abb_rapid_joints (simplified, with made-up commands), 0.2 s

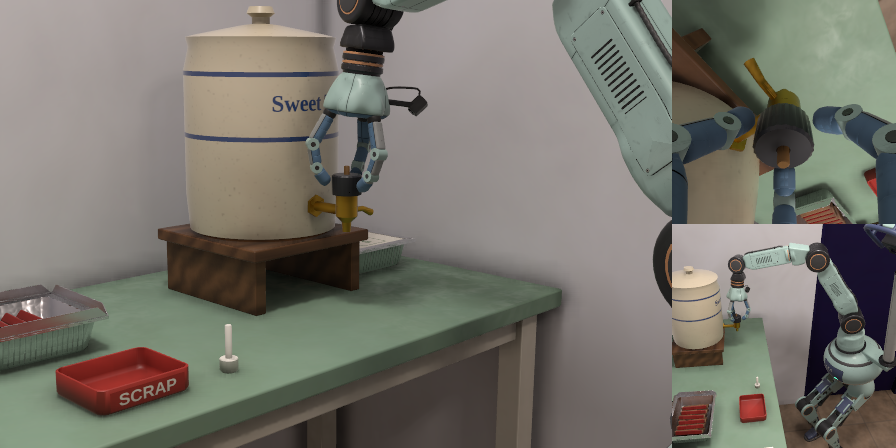R joints 34 18 76 13 73 -128, 467 -266 1021, 11 6 -99, -3 100 6, 49, tips 0 -33 147, 28 16 147, -28 17 146. Torso joints 156. Base. Camera 20 963 1202, 35 -92 -19, -94 -35 0
MoveAbsJ [34.1,18.4,75.8,13.2,73.4,-128.2], v10, fine, tool0;
g_MoveTo 49.0;
Set_thumb [0.0,-32.5,146.7];
Set_index [28.2,16.2,146.6];
Set_middle [-27.9,16.5,146.4];
Set_torso [156.0];
Set_base [0.0,0.0,0.0];

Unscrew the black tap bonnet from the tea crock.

MoveAbsJ [33.0,16.3,79.0,11.0,69.1,-97.4], v80, fine, tool0;
g_MoveTo 49.3;
Set_thumb [0.0,-32.4,146.6];
Set_index [28.3,15.9,146.5];
Set_middle [-28.1,16.7,146.3];
Set_base [0.0,-0.1,0.0];
